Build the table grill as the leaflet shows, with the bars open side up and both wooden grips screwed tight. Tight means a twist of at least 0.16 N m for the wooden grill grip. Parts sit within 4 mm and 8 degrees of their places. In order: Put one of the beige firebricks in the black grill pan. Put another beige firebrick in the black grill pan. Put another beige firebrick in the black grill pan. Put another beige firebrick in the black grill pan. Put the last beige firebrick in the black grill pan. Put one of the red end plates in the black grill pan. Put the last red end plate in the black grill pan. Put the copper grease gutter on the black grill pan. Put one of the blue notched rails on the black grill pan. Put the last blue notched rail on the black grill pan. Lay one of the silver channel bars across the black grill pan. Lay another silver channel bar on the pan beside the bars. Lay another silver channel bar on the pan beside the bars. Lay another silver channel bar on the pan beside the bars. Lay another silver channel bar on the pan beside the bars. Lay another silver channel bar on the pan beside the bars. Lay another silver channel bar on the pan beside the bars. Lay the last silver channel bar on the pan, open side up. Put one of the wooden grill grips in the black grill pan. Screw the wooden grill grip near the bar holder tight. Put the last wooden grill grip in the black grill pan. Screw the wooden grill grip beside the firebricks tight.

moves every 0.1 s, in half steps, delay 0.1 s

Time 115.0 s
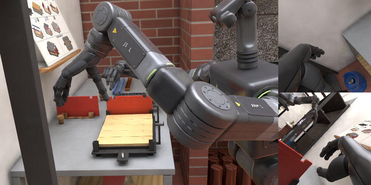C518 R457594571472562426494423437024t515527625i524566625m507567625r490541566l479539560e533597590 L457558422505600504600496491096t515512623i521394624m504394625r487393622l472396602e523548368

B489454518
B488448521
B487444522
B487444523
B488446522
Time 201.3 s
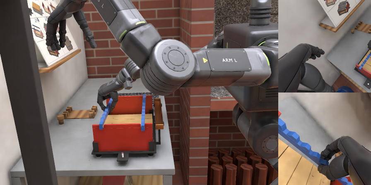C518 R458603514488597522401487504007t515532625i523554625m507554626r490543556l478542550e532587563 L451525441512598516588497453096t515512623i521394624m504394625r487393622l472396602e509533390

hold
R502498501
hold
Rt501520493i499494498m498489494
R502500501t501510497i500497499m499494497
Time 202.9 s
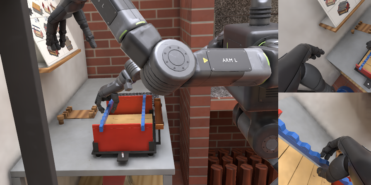C518 R458604514488597522401486504025t515526625i523566625m506567625r490541563l479540556e532587563 L451525441512598516588497453096t515512623i521394624m504394625r487393622l472396602e509533390

R502494501r500500502
R502488501
R504474505500498500500r500499501l500500502
R507458511498492499500r500499501e494478517
R512442526497480498500
R520430548496466495500r500500501
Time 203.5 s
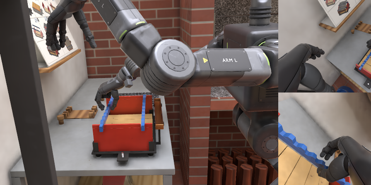C518 R459598515487597521401487501025t515526625i523566625m506567625r490540565l478539559e532583567 L451525441512598516588497453096t515512623i521394624m504394625r487393622l472396602e509533390

R529428570495452492500
R537436592494440491500
R542452602493432489500
R543468608493430489500
R542488607494430487500
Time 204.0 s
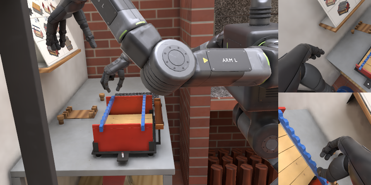C518 R465585532487598512408493461025t515526625i523566625m506567625r490541566l478540559e542576585 L451525441512598516588497453096t515512623i521394624m504394625r487393622l472396602e509533390

R540510606495428485500
R539534603497428486500
R539554600499428487500
R537572594500432488500
R536584589502436489500
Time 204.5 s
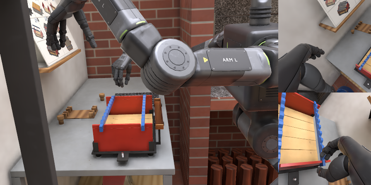C518 R475589558494600503446499416025t515526625i523566625m506567625r490541566l478540559e557570599 L451525442512598516588497453096t515512623i521394624m504394625r487393622l472396602e509533390

R533594580504444490500
R529600570505454492500
R524600555506466494500
R519592541505476496500
R513570525503484499500
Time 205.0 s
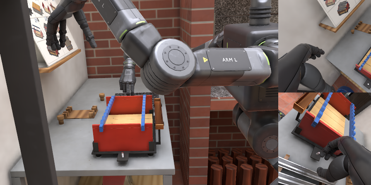C518 R483613577500600504488504401025t515526625i523566625m506567625r490541566l478540559e558573597 L451525442512598516588497453096t515512623i521394624m504394625r487393622l472396602e509533390

R508544514503492499500
R504522505
hold
hold
hold
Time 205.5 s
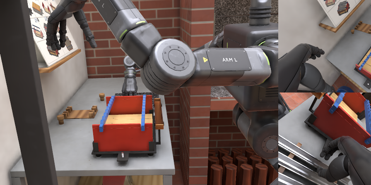C518 R484624581501600505495505400025t515526625i523566625m506567625r490541566l478540559e557576596 L451525442512598516588497453096t515512623i521394624m504394625r487393622l472396602e509533390

hold
hold
R499496497
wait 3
R504504498500498500500
R505510496
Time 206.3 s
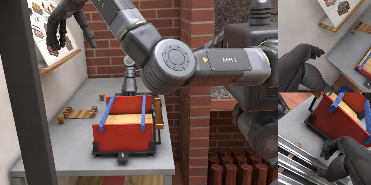C518 R484624581501600505495505400025t515526625i523566625m506567625r490541566l478540559e557576596 L451525442512598516588497453096t515512623i521394624m504394625r487393622l472396602e509533390

R505520496
R502524497
R502524497
R504520498
R504518498500500500500
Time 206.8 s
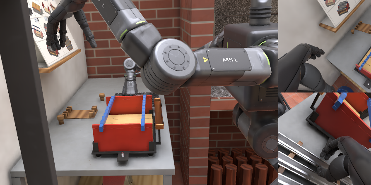C518 R484628581500600505496505400024t515527624i523566625m506567625r490541566l478540559e557577595 L451525442512598516588497453096t515512623i521394624m504394625r487393622l472396602e509533390

R503514499
Rt501500500
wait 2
Rt500499500i500496500m500495500
hold
Ri500496500m500495500
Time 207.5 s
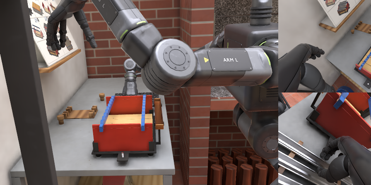C518 R484629581500600506495506400024t515527624i523566625m506566625r490541566l478540559e557577595 L451525441512598516588497453096t515512623i521394624m504394625r487393622l472396602e509533390

Rt500498501i500495500m500495500
Rm500495500
Ri500495500m500495500
Rt500504500i500498500m500497499
Rt501516496i499493497m499493496r500500498l501500498
Rt502527491i498488495m499488493r500500497
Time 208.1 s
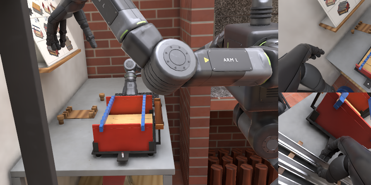C518 R484629581500600506496506400018t515526624i524559626m506559626r490541566l478540559e557577595 L451525441512598516588497453096t515512623i521394624m504394625r487393622l472396602e509533390

Rt503530489i498486494m499486493r500500497l501500497
Rr500500497
Rr500500497l501500498
Rr500500497l501500498
Rr500500497l500500498
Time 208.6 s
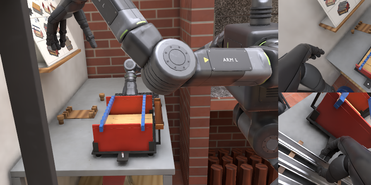C518 R484629581500600506495506400016t515528624i525559625m506559625r490540561l479540556e557577595 L451525441512598516588497453096t515512623i521394624m504394625r487393622l472396602e509533390

hold
Rt503529489r500501497l500500498
hold
R504510498
R504502498r500501499l500501499
R504492498
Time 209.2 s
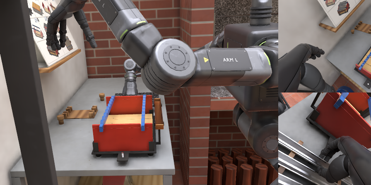C518 R484629581500600506495506400016t515528624i525559625m506559625r490541557l479540552e557577595 L451525441512598516588497453096t515512623i521394624m504394625r487393622l472396602e509533390

R500470496
R498442492i496486494r499501499l500501499
R492412483
R488392471
R485384453
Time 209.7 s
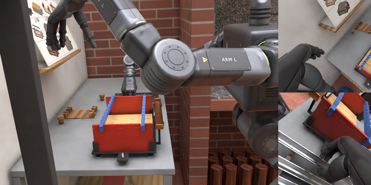C518 R483617579500600505496505400016t515528624i523559625m506559626r490542556l478541551e555573596 L451525442512598516588497453096t515512623i521394624m504394625r487393622l472396602e509533390

R484384435
R488392417e464476489
R494404401e464480486
R497430392
R499458393499500502500
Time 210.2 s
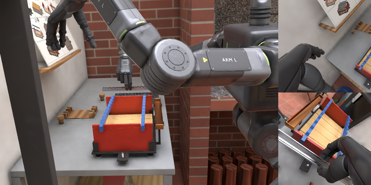C518 R480592560500600505496505400016t515528624i522559625m506559626r490542556l478542551e547568593 L451525442512598516588497453096t515512623i521394624m504394625r487393622l472396602e509533390

R498492409
R497514430
R499524457500500500500
R499520478
R502510494
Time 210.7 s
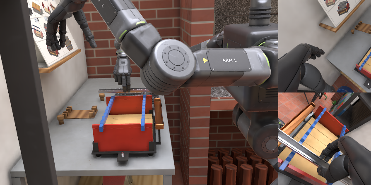C518 R479591543500600505496505400016t515528624i522560625m506559626r490542556l478542551e543572589 L451525441512598516588497453096t515512623i521394624m504394625r487393622l472396602e509533390

hold
R503498499
hold
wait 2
R501502498
R503508499500498500500
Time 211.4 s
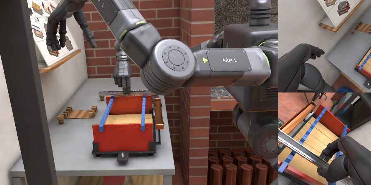C518 R479593542500600505496505400016t515528624i522559625m506559626r490542556l478542551e543572588 L451525442512598516588497453096t515512623i521394624m504394625r487393622l472396602e509533390

R503514499500496500500
R502516501
R501516498
R501512498502498501500
hold
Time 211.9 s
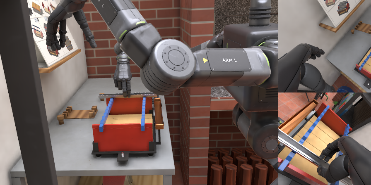C518 R479597543500600505497505400016t515528624i522559625m506559626r490542556l478542551e544574588 L451525442512598516588497453096t515512623i521394624m504394625r487393622l472396602e509533390

R503498499t502529489
hold
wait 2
R502498497t501515496i500492498m500492497
Rt501500500i500499500m500499500
R502496497t500499500i500501500m500501500
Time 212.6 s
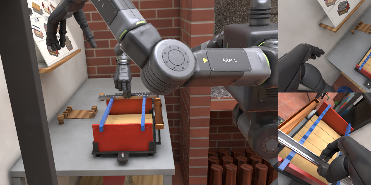C518 R479598543499600506498506400016t515528624i523560625m506559626r490542556l478542551e544574588 L451525442512598516588497453096t515512623i521394624m504394625r487393622l472396602e509533390

R502494497t500499500i499502500m500502500
R501488498t500499500i499502500m500502500
R502480501t500499500i500503500m500502500
R502464515
R503452533t500501500i501503500m500505500r500498502l501499502
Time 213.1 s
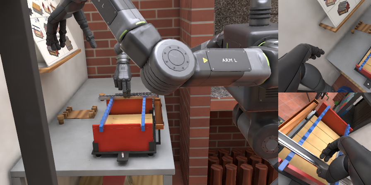C518 R479596542499600506498506400022t515525624i522563626m506562626r490542556l478542551e543573588 L451525442512598516588497453096t515512623i521394624m504394625r487393622l472396602e509533390

R504454561500502500500t500502500m500504499r500498506l500499503
R508472585498502499500t500503500l501497504
R512504605l501499505
R515538611500502500500r500500502
R521568610501502498500r500500502l500500503
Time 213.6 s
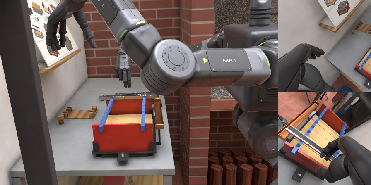C518 R480591561499600505497505400023t515527624i523565626m506566625r490540562l479539557e549568595 L451525442512598516588497453096t515512623i521394624m504394625r487393622l472396602e509533390

R520584603r500500502
R521596591r500500502l500500502
R517598577502502501500r500500502
R513594558
R509582539
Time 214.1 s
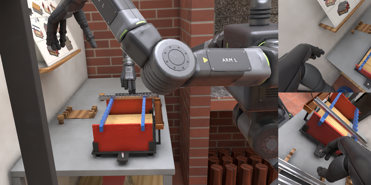C518 R484613585500600505496505400023t515528624i523565626m506566625r490540565l478539560e557572597 L451525442512598516588497453096t515512623i521394624m504394625r487393622l472396602e509533390

R506558520
R504534509
R502512501
R501502498500500500500
hold
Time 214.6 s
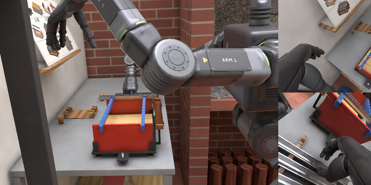C518 R485624590500600505496505400023t515528624i523565626m506566625r490540566l478539560e557575596 L451525442512598516588497453096t515512623i521394624m504394625r487393622l472396602e509533390

hold
R502502497
R502508497
R501518498
R503524499
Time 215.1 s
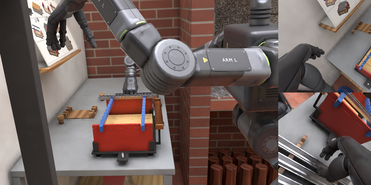C518 R485626589500600505496505400023t515528624i523565626m506566625r490540566l478539560e556575596 L451525442512598516588497453096t515512623i521394624m504394625r487393622l472396602e509533390

R503524499
R504520498
hold
Rt500499501
hold
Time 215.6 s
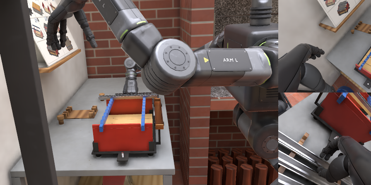C518 R485629590499600506495506400023t515528624i523565626m506566625r490540566l478539560e556576595 L451525441512598516588497453096t515512623i521394624m504394625r487393622l472396602e509533390

hold
Rt500498500i501494499m500495500
hold
Ri500494500m500495500
Ri500498500m500495500
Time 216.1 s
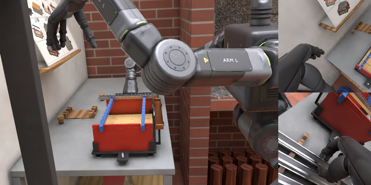C518 R485629589499600506495506400019t515527624i524561625m506562625r490540566l478539560e556576595 L451525441512598516588497453096t515512623i521394624m504394625r487393622l472396602e509533390

Rt500498501i499501500m500495500
Ri500499500m501500500
Rt501510498i499493498m500496497r500500499l501500499
Rt502521494i498487496m499491495r500500497l501500497
Rt503529489i497485494m499486493
Ri497485494r500500497l501500497
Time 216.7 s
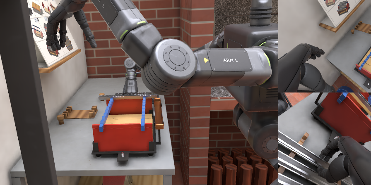C518 R485629589500600506495506400016t515528623i524559625m506559625r490540563l479539557e556576595 L451525441512598516588497453096t515512623i521394624m504394625r487393622l472396602e509533390

Rt503528490r500500497l501500498
Rl500500498
Rr500500497l500500498
hold
Rr500501497l500501498
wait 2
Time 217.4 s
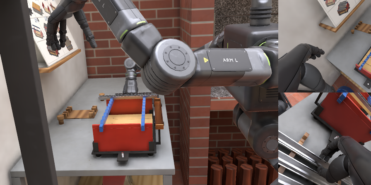C518 R485629590499600505495505400016t515528623i523559625m507559625r490541558l478540553e556576595 L451525441512598516588497453096t515512623i521394624m504394625r487393622l472396602e509533390

R503504499r500501499l500501498
R504492498e502492504
R503472492e504486509
R502448485r500501499l500501499
R501422468
R500404448
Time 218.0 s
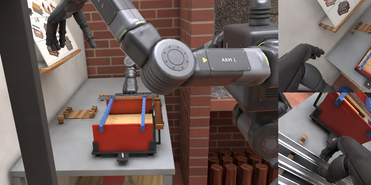C518 R485623588500600505496505400016t515528624i523559625m507559625r490542556l478542551e557573597 L450525442512598516588497453096t515512623i521394624m504394625r487393622l472396602e509533390

R494394430
R490394418
R482398408
R478404403
R479416395
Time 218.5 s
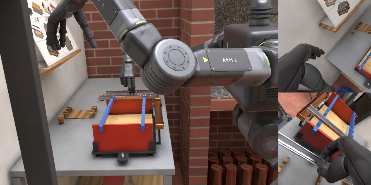C518 R483601572500600505496505400016t515528624i523559625m507559625r490542556l478542550e554570597 L451525442512598516588497453096t515512623i521394624m504394625r487393622l472396602e509533390

R486434387
R493460380
R498484380
R497508399
R499520423501500503500e483514475
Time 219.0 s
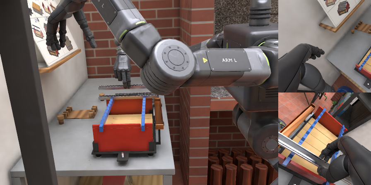C518 R479588544500600505496505400016t515528624i523559625m507559625r490542556l478542550e542570588 L451525442512598516588497453096t515512623i521394624m504394625r487393622l472396602e509533390

R500524455
R502518478
R502510494t504529489r499501500
R501502498
hold
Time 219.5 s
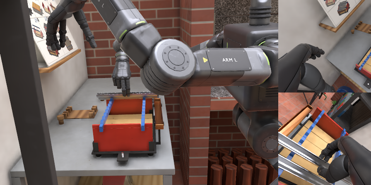C518 R478593533499600506496506400016t515528624i523559625m507559625r490543556l478542550e540573585 L451525442512598516588497453096t515512623i521394624m504394625r487393622l472396602e509533390

hold
hold
hold
R503498499
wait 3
R504502500501502498500
R504508500
R503514502
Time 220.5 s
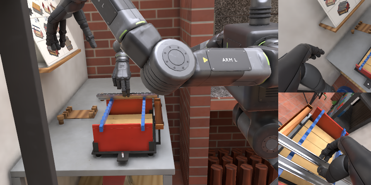C518 R479593533500600506495506400016t515528624i523559625m507559625r489543556l478542550e540574585 L451525442512598516588497453096t515512623i521394624m504394625r487393622l472396602e509533390

R502516501500502500500
R502514501
R503510499
R503504499
hold
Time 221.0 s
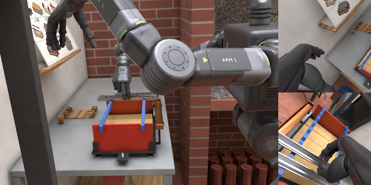C518 R479597534500600506494506400016t515528624i523559625m507559625r489543556l478542550e541575585 L451525442512598516588497453096t515512623i521394624m504394625r487393622l472396602e509533390

hold
R502498497t503522493i498489496m499490496
Rt501508498i500496499m499497499
R502496497t500499500i500501500m500501500
R502492497t500499500i500501500
R501488498t500499500i499502500m500502500
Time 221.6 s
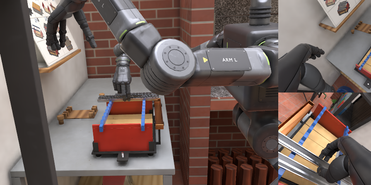C518 R479598533500600506494506400019t515526624i524561626m507561625r489543556l478542550e541575585 L451525442512598516588497453096t515512623i521394624m504394625r487393622l472396602e509533390

R502482504t500498500i500502500m500502500
R504472519
R508462540t501500500i500504500m500503500r500498503l501498503
R510464570t500502501m500503500r500499503l500499503
R511476595r500498506l501498505
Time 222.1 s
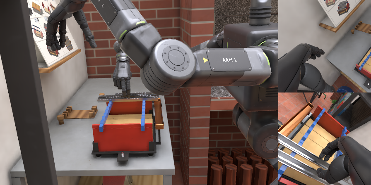C518 R479592539500600506494506400024t515525624i524564626m507564625r490542558l478541552e543572588 L451525441512598516588497453096t515512623i521394624m504394625r487393622l472396602e509533390

R514498613498498499500t500502500r500500504l500499503
R515518623r500500502l501498503
R515536626t500501500r500500502l501499503
R516548624
R516560617r500500502
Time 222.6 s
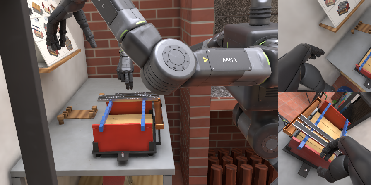C518 R482594565500600505495505400023t515527624i523566626m507566625r490541562l479539557e551569595 L451525442512598516588497453096t515512623i521394624m504394625r487393622l472396602e509533390

R515570611r500500502l500500501
R514580598
R510584585l500501501
R509582565r500499501
R507572545
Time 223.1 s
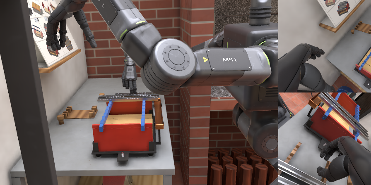C518 R485614593501600505495505400023t515527625i523566626m507566625r490541565l478539559e556571597 L451525442512598516588497453096t515512623i521394624m504394625r487393622l472396602e509533390

R505552522
R504530509
R502512501
hold
hold
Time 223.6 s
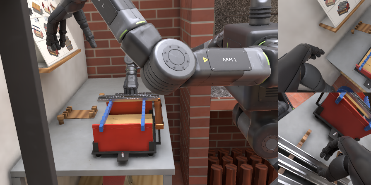C518 R486624598500600505495505400023t515527625i523566626m507566625r490540566l478539559e555573596 L451525442512598516588497453096t515512623i521394624m504394625r487393622l472396602e509533390

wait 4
R502496497
hold
hold
R501496498
hold
R501500498500498500500
R501506498
R501514498
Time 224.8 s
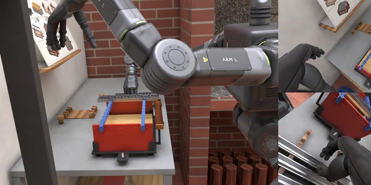C518 R485625598500600505496505400023t515527625i523566626m507566625r490540566l478539559e554573596 L451525442512598516588497453096t515512623i521394624m504394625r487393622l472396602e509533390

R501522498
R503524499
R504520498
R504518498
hold
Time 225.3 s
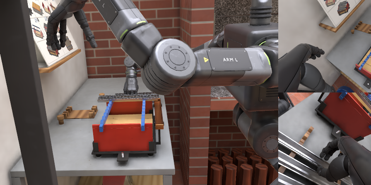C518 R485628598500600506496506400022t515528624i523566626m507566625r490540566l478539559e554574595 L451525441512598516588497453096t515512623i521394624m504394625r487393622l472396602e509533390

hold
Ri500496500m500497500
Ri500494500m500495500
Ri500494500m500495500
Ri500494500m500495500
Rt500501500i500498499m500499499
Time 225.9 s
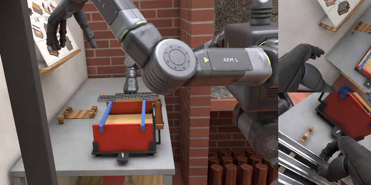C518 R485629598500600506496506400018t515528624i524562626m507562626r490540566l478539559e554574595 L451525441512598516588497453096t515512623i521394624m504394625r487393622l472396602e509533390

R503512499t501512497i499493497m499495497r500500498l501500499
Rt502523492i498488495m499490495r500500497l501500497
Rt503530489i497484494m499486494
Rt503530489r500500497l501500497
Rr500500497
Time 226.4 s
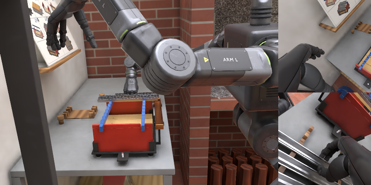C518 R485629598500600506496506400016t515529624i523560625m507560625r490540563l479539556e554574595 L451525441512598516588497453096t515512623i521394624m504394625r487393622l472396602e509533390

Rl500500498
Rr500500497l500500498
hold
Rr500501497l500501498
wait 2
R502502497r500501498l500501498
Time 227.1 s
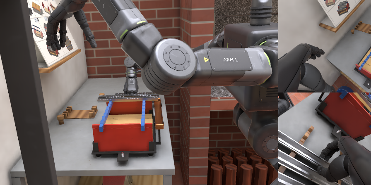C518 R485629598500600506496506400016t515529624i523560626m507560625r490541558l478540552e553574595 L451525441512598516588497453096t515512623i521394624m504394625r487393622l472396602e509533390

R502492497
R502472489
R501448479t503530488r500502499e512484515
R502424463
R502408444
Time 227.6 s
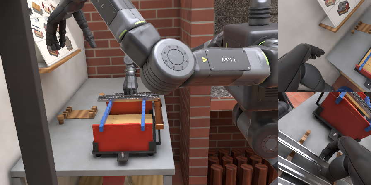C518 R485621595500600505496505400016t515530624i523561626m507561625r490543556l478541551e556572597 L450525442512598516588497453096t515512623i521394624m504394625r487393622l472396602e509533390

R498400421
R495400407
R490404399
R489406394
R488416388
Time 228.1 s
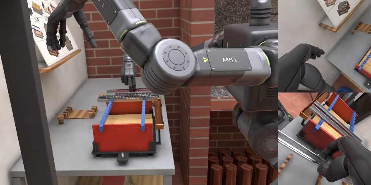C518 R484600575500600506496506400016t515530624i523561626m507561625r490543556l478541551e555569598 L451525442512598516588497453096t515512623i521394624m504394625r487393622l472396602e509533390

R488428381
R486446375500500500500e450500466
R488462369e449504461
R490482370e450508456
R491500376
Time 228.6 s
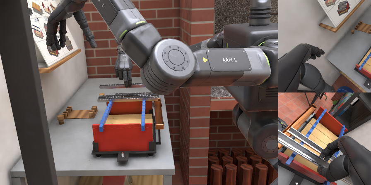C518 R480586545500600506496506400016t515530624i523561626m507561626r490543556l478541551e544569591 L451525442512598516588497453096t515512623i521394624m504394625r487393622l472396602e509533390

R491518398
R494528423
R500530455
R501520479
R503510495
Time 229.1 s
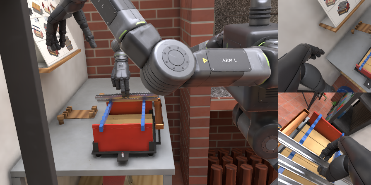C518 R478592525501600506496506400016t515530624i523561626m507561626r490543556l478541551e536574581 L451525441512598516588497453096t515512623i521394624m504394625r487393622l472396602e509533390

hold
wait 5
R502498501
hold
hold
hold
